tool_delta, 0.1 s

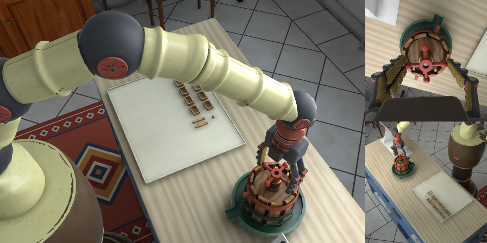R 208 933 499, -1 100 -1, -68 0 73, 95. Base. Camera 1163, -4 81 59, 100 5 0

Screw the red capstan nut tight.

R500500500500500501536 B500500500
